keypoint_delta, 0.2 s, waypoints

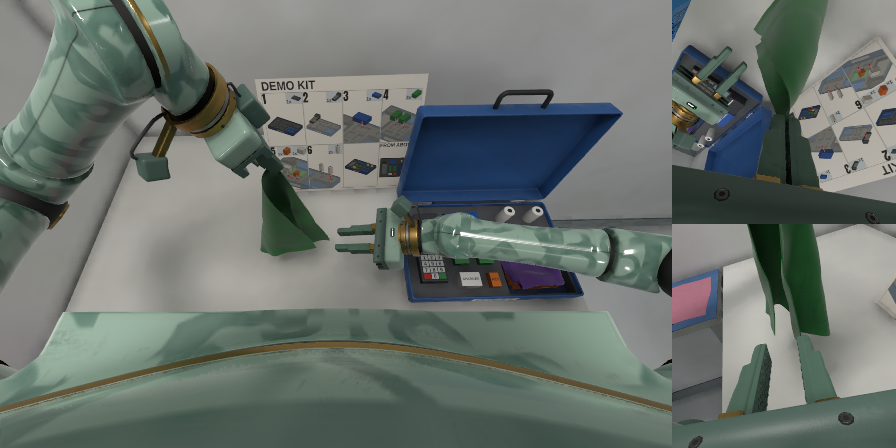R 14 499 217, -92 38 13, 13 -1 99, 25. L -95 309 258, 32 93 20, -52 -1 85, 1. Base. Head 0 63. Camera 670, 0 89 45, 100 0 0

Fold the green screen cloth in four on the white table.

R484506502500501501500501501 L500500500502500496498500504 B500500500
